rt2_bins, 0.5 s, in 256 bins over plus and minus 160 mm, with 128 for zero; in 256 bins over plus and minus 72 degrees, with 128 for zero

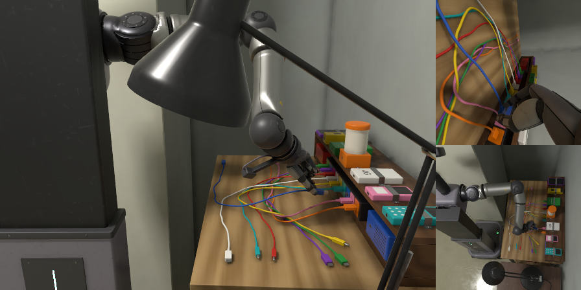R -59 -556 74, -16 -56 -81, 96 -27 0, 5, tips 12 28 104, 13 53 105, 6 37 53, -9 36 48. Base. Camera -808 -349 392, 96 1 -28, 0 -100 -1

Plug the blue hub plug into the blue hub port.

0 147 93 112 128 128 144 255 128 128 128 128 128 128 128 128 128 128 128 128 128 128 128
